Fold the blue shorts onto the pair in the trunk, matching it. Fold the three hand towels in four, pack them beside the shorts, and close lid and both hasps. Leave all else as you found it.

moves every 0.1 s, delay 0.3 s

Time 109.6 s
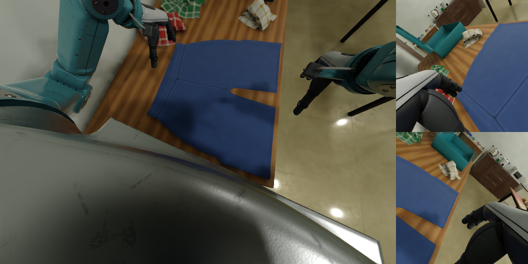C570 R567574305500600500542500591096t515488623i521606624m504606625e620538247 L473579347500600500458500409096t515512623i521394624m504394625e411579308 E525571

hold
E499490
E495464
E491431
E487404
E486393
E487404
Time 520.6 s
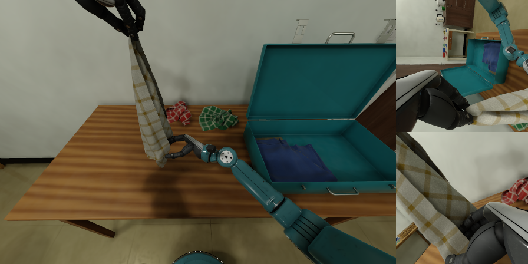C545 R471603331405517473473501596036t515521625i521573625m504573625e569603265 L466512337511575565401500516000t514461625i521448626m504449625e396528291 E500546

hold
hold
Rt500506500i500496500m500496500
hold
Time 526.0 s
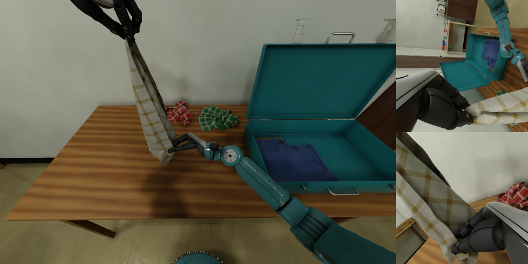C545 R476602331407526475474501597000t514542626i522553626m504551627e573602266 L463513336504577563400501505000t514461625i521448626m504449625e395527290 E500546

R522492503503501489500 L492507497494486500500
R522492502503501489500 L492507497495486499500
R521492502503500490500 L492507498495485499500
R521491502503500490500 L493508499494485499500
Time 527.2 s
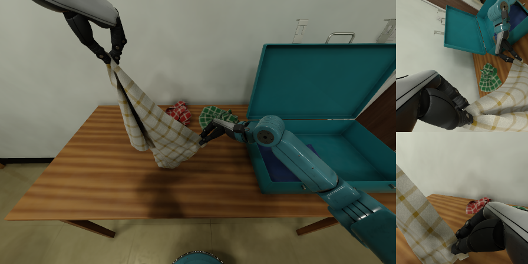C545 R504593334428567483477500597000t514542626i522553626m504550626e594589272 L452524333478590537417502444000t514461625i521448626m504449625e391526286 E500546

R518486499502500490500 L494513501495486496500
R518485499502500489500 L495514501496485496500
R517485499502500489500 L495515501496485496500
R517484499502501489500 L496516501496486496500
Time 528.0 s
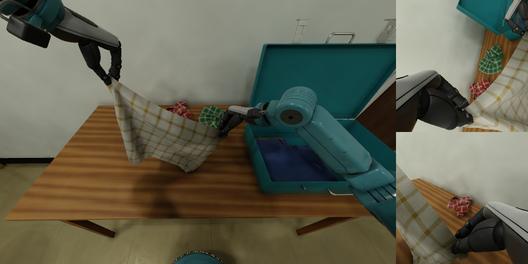C545 R521581333452587490479500598000t514542626i522553626m504550626e602576278 L447536333478596515448501415000t514461625i521448626m504449625e389530285 E500546

R516477499503501484500 L500523500497489492500
R515476499502501484500 L501525500497489492500
R514476499502501485500 L501526500497490493500
R513477499503501486500e497473512 L501524500498491493500
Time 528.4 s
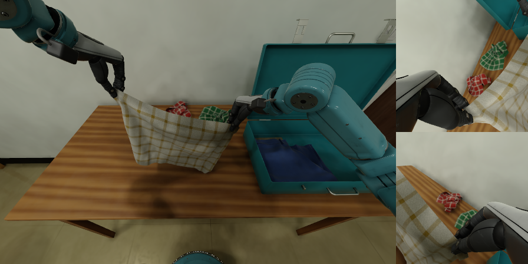C545 R528573333471596495480499598000t514542626i522553626m504550626e604568283 L447545333486599507463501407000t514461625i521448626m504449625e387534284 E500546

R511479499502500488500e500472509 L501521500498491494500
R509483499501500491500e502474506 L502517500499493495500
R507488500501500493500e502480504 L502513500499495496500e498504496
R504493500501500496500 L501507500
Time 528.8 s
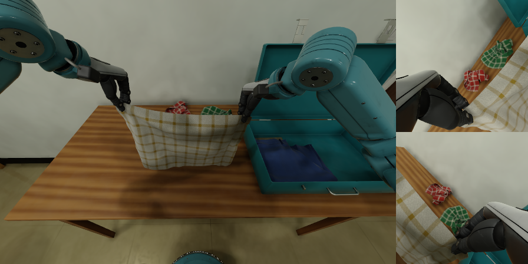C545 R535564333492600499481499598000t514542626i522553626m504550626e602557289 L448555332496600502477501403000t514461625i521448626m504449625e385540281 E500546

L500502500
hold
hold
hold
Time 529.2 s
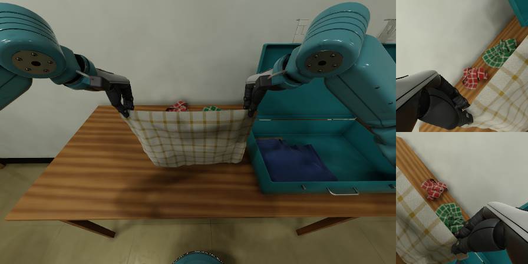C545 R538559333500600500481500598000t514542626i522553626m504550626e603548291 L449559332500600501483501401000t514461625i521448626m504449625e384542280 E500546

hold
hold
hold
hold
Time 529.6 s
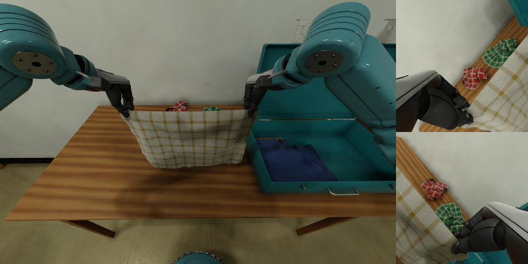C545 R538559333500600500481500598000t514542626i522553626m504550626e603548291 L448560332500600501483501401000t514461625i521448626m504449625e384542280 E500546

hold
hold
hold
hold
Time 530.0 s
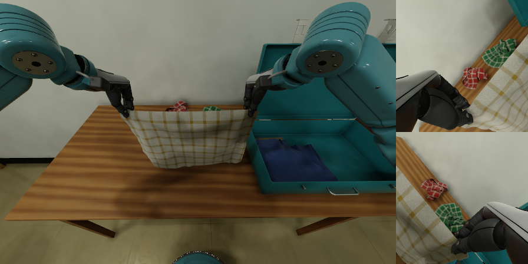C545 R538559333500600500481500598000t514542626i522553626m504550626e603548291 L448560332500600501483501401000t514461625i521448626m504449625e384542280 E500546

hold
hold
hold
hold
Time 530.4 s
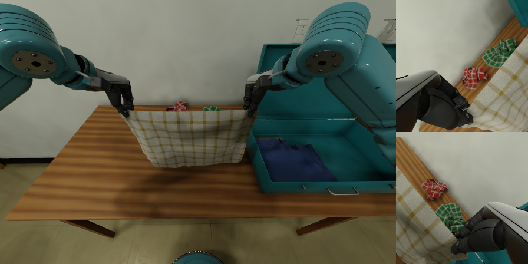C545 R538559333500600500481500598000t514542626i522553626m504550626e603548291 L448560332500600501483501401000t514461625i521448626m504449625e384542280 E500546

hold
R500500495 L500500495499500500500
R500500489499500500500e506494497 L500500489
R500501484498501499500e507488497 L500500483498500501500
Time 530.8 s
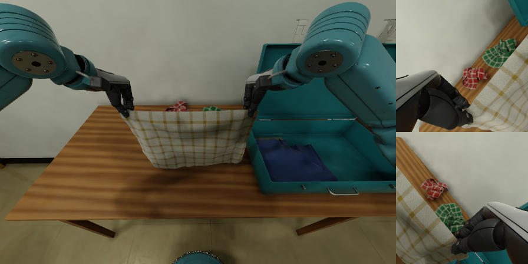C545 R538559333500600500481500598000t514542626i522553626m504550626e603548291 L448560332500600501483501401000t514461625i521448626m504449625e384542280 E500546

R500501480497500499500e508486496 L501501479497499501500
R500503478497500500500e510486494 L501503478497499501500
R500504478496500500500e510486494 L501504478496500500500
R501506479495500499500e507488495 L500506478495500500500
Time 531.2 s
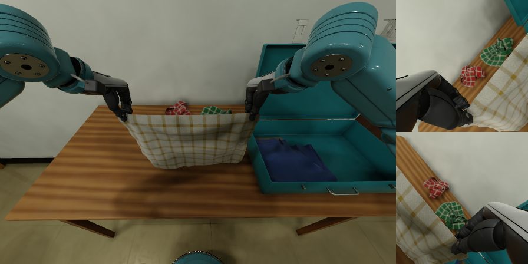C545 R538560328501600499482501598000t514542626i522553626m504550626e604546290 L449560327499600499483499401000t514461625i521448626m504449625e383542279 E500546

R500508481495500499500e507489495 L500508480495500501500
R500513485495500499500e506492495 L500513485495500501500
R500517492495500499500e504499497 L501517492494500501500
R500519503 L500519502497500500500
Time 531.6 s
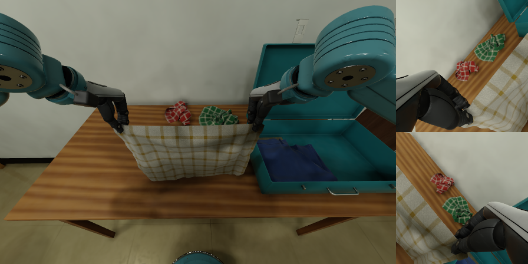C545 R538562319502600493482507598000t514542626i522553626m504550626e608541288 L449562318499600493484493402000t514461625i521448626m504449625e381542277 E500546

R500518512501500501500 L500518511501500500500
R500515516503500501500 L499515517503500500500
R500513518504500501500 L500512519504500499500
R500511520504500501500 L500511520504500499500
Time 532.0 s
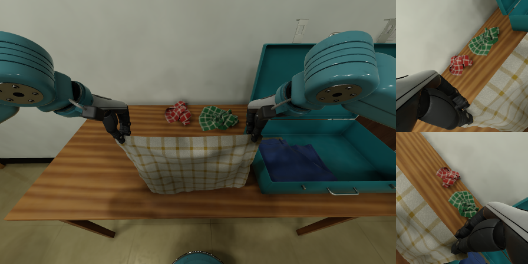C545 R538569317503599488482512598000t514542626i522553626m504550626e610540286 L449569315498599488484488402000t514461625i521448626m504449625e381544276 E500546

R500510521504500501500 L500510521504500499500
R500509521504500500500 L500509521504500500500
R500508521504500500500 L499508521504500500500
R500509521504500501500 L499509520504500499500
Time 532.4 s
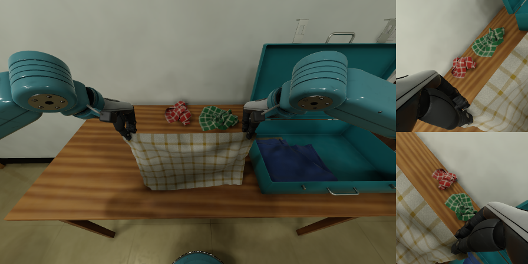C545 R538574325501600493482507598000t514542626i522553626m504550626e610544286 L449574324499600493484493402000t514461625i521448626m504449625e381547276 E500546

R500511520503500501500 L500510520504500499500
R500512519503500501500 L500512520
R500512519 L500513519502500500500
R500513519502500500500 L499513519
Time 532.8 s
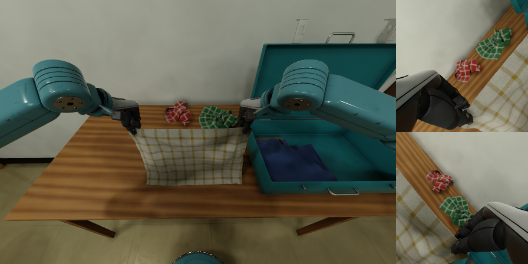C545 R538578334500600498482502598000t514542626i522553626m504550626e609547286 L449578333500600498484498401000t514461625i521448626m504449625e382550277 E500546

R500513519502500500500 L499513519502500499500
R500514518 L500514518502500499500e504504502
R500515518502500500500 L500515518502499500500e504504503
R500515518 L500514518502500500500
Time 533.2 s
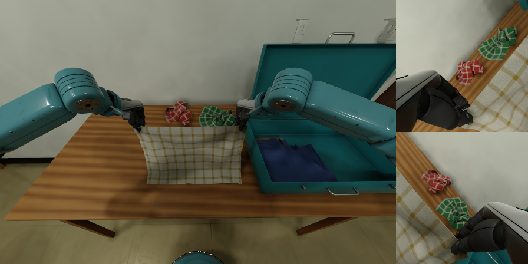C545 R537583342500600501482499598000t514542626i522553626m504550626e608550287 L448583341500600501484500401000t514461625i521448626m504449625e384553278 E500546

R501516517502500501500 L500515517502500500500
R500515517 L499516517
R500515517 L499516516502500500500
R500516516502500500500 L500516516
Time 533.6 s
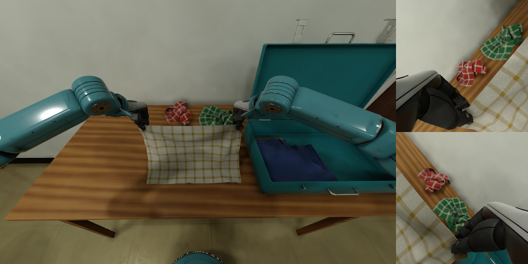C545 R537590350500600503482497598000t514542626i522553626m504550626e605553288 L448589349500600503484503401000t514461625i521448626m504449625e386555280 E500546

R500517516 L500517516502500499500
R500517515502500500500 L500517516
R500518515 L499517515
R500518515502500500500 L500518515502500500500
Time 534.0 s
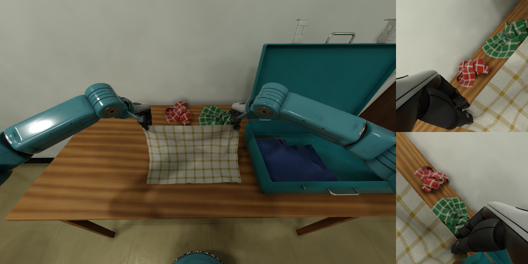C545 R538596357499600505482495598000t514542626i522553626m504550626e603556289 L448596356500600505484505401000t514461625i521448626m504449625e389558281 E500546

R500517514 L500518514
R500516512 L499517512
R500514511501500501500 L500514510501500500500
R500512508 L500511508
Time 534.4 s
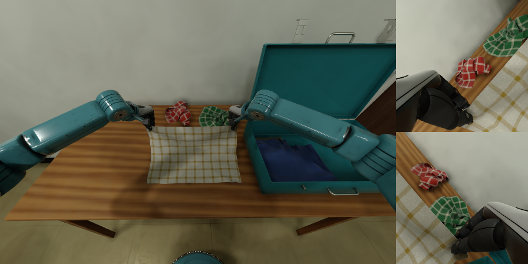C545 R537604363499600507482493598000t514542626i522553626m504550626e600559290 L448604362501600507484507402000t514461625i521448626m504449625e392562283 E500546

R501509506501500500500 L500508506501500500500
L500505503
R500501501501500500500 L500502501501499500500
L500500500
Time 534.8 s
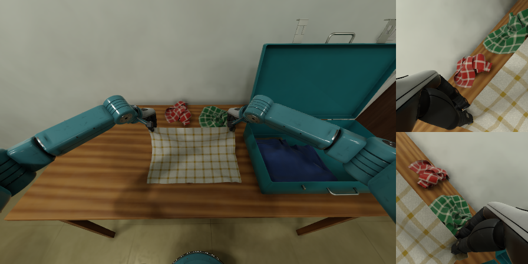C545 R537609368498600508482492598000t514542626i522553626m504550626e597562290 L448609366501600507484507402000t514461625i521448626m504449625e395564284 E500546

hold
hold
hold
hold
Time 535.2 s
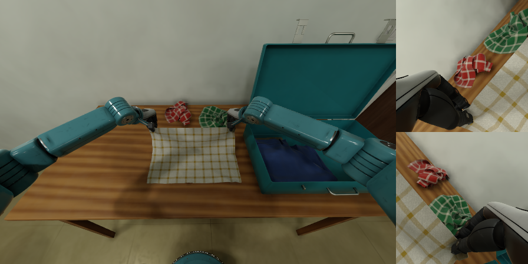C545 R537610368499600509482491598000t514542626i522553626m504550626e597563290 L448610367501600508484508402000t514461625i521448626m504449625e395565284 E500546

hold
hold
hold
hold
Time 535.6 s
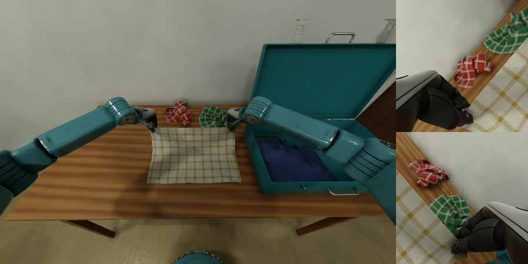C545 R537610368498600509482491598000t514542626i522553626m504550626e597563290 L448610367501600508484509402000t514461625i521448626m504449625e395565284 E500546

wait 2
R501504499501500500500 L501504499501501499500
R502509497502500501500 L502509497502501499500
R503514493504500501500 L503513494504500499500
R503515490505500501500 L503515490505500499500
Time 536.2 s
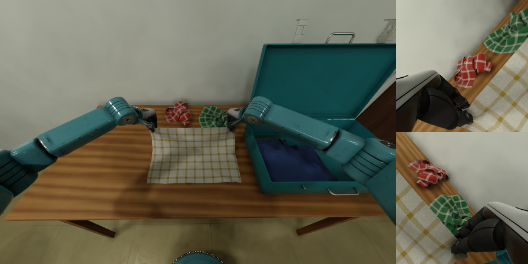C545 R537610368499600509482491598000t514542626i522553626m504550626e597563290 L448610367501600508484509402000t514461625i521448626m504449625e395565284 E500546

R502513486505500501500 L502513486505500499500
R501509482505500501500 L501510482505500499500e489505486
R500507480504500501500 L500507480504500499500
R500506480503500500500 L500506480503500499500
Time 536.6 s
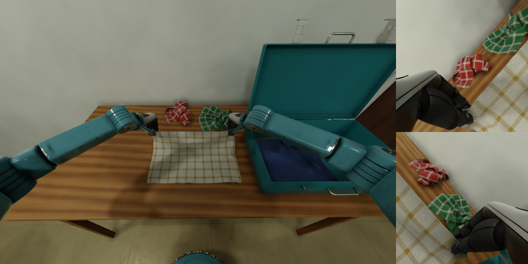C545 R538615366497599513482486597000t514542626i522553626m504550626e599566287 L449615365502599513484514402000t514461625i521448626m504449625e394568281 E500546

R500505480502500500500 L500504480503500499500
R501504480503500501500e511502489 L500504480503500500500
R500503479503500501500 L500504479502500500500
R500504479502500500500 L500504479502500500500
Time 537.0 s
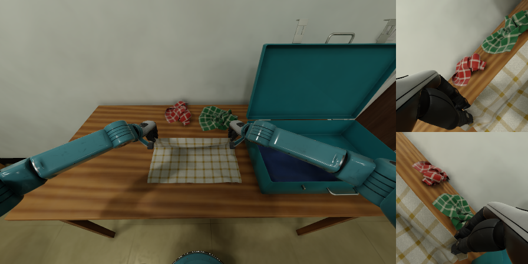C545 R539618358496598520482480596000t514542626i522553626m504550626e604570281 L449618357504598520484520403000t514461625i521448626m504449625e390571275 E500546

R500505480502500500500 L500504480503500499500
R500505480503500501500 L500505480503500499500
R500506480503500501500 L500507480503500500500
R501507481503500500500 L500508481503500500500
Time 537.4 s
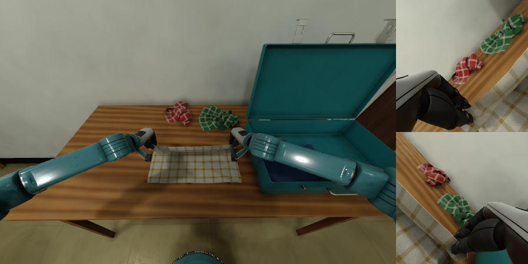C545 R539620350496597523482476595000t514542626i522553626m504550626e608572277 L449620349504597523484524404000t514461625i521448626m504449625e386573269 E500546

R500509481502500500500 L500508481502500499500
R500509481502500500500 L500509481502500499500
R500510482503500500500 L501510482502500500500
R500510482503500501500 L500511482502500500500
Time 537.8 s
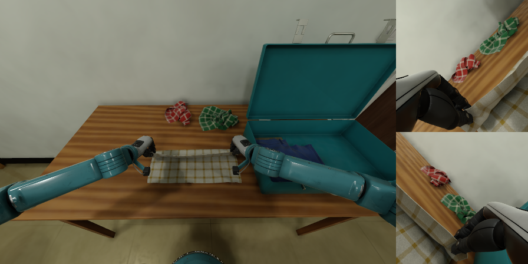C545 R539622341495596528483472594000t514542626i522553626m504550626e611575271 L450622340505596528484528405000t514461625i521448626m504449625e383575262 E500546

R501511482502500501500 L500511482503500500500e496502488
R500511482502500500500 L500511482
R500512483502500500500 L500511483502500499500
R500512483502500500500e503505490 L500512484502500499500
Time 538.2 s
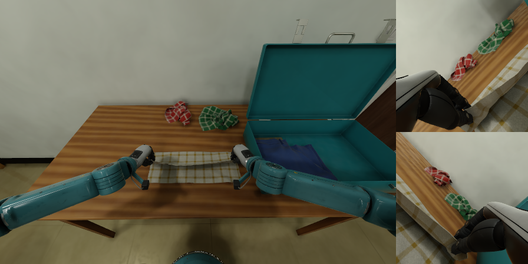C545 R539626334494595531483468593000t514542626i522553626m504550626e613578265 L450626333505595531485532406000t514461625i521448626m504449625e381577256 E500546

R500511485502500501500e503504491 L500511485502500500500
R500510488502500501500e502504492 L500510487502500500500
R500509490 L500508490
R500506493501500500500 L500506493501500500500
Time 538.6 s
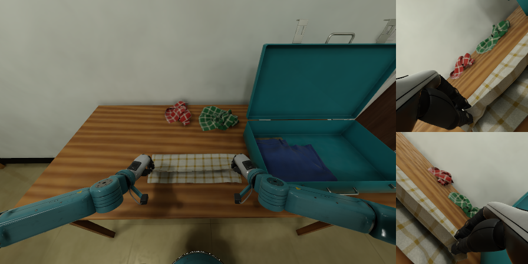C545 R539631327494594534483465592000t514542626i522553626m504550626e614580261 L450631326506594534485535408000t514461625i521448626m504449625e380578251 E500546

R500503496 L500503496
hold
hold
hold
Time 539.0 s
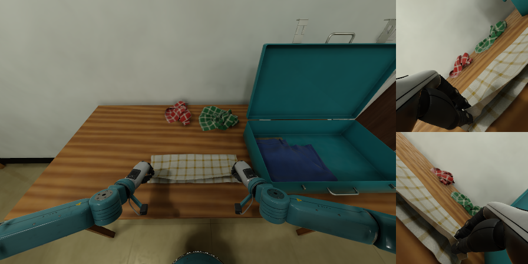C545 R539634322493593536483463591000t514542626i522553626m504550626e614582258 L450634321506593537485537408000t514461625i521448626m504449625e380579248 E500546

hold
R501504498504500500500 L500504499504500499500
R502506497508499501500 L500507497508500499500
R501505497506499501500
hold
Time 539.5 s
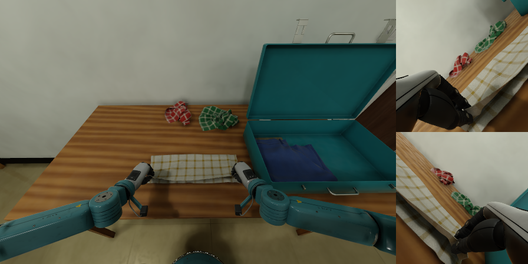C545 R539634322493593537483462591000t514542626i522553626m504550626e614582257 L450634321506593537485538409000t514461625i521448626m504449625e380580248 E500546

R500501500
hold
hold
Rt502514496i499492497m500496498 Lt502488496i499509497
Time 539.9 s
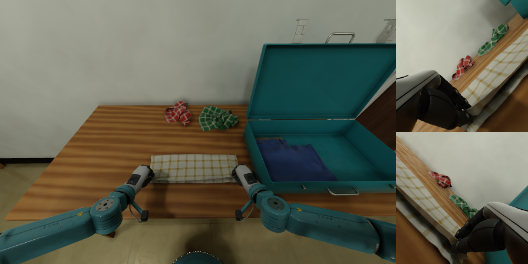C545 R539636321492590543483456588000t514542626i522553626m504550626e614583254 L450636320507590543485544411000t514461625i521448626m504449625e381581245 E500546

Rt501505498i499499499m500502499 Lt502496498i500502499m500497500
Rt501493499i500508500m500512500 Lt502506499i500492500m500489500
Rt501488499i499510499 L500500500501500500500t502510499i500488500m500486500
Rt501486498i500515500m500514499 Lt501511499i500484500m500488500
Rt500489499i500508499m500507499 Lt500507500i500490499
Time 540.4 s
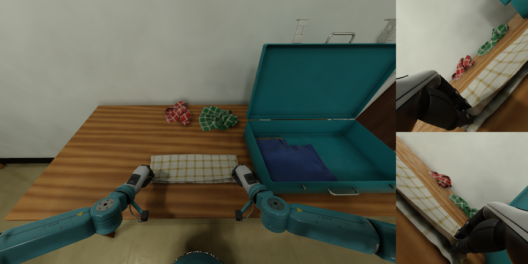C545 R539636321492590543483456588000t515542626i521554626m504552626e614583254 L450636320507590543485544411000t514462625i521449626m504448625e381581245 E500546

Rt500495500
hold
Ri500499500
hold
